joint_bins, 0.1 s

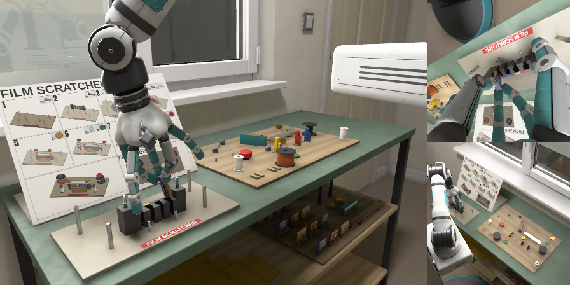R joints -69 53 86 -11 53 46, 296 500 858, 6 -25 -97, 87 49 -7, 8, tips 0 -12 146, 89 -29 145, 7 10 146, -7 10 146, -90 -29 145. Torso joints 734. Base. Camera -280 626 1103, 88 -37 -29, -39 -92 -2

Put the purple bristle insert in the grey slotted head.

128 130 126 127 130 129 0 128 128 128 128 128 128 128 128 128 128 128 128 128 128 128 128 128 128 128
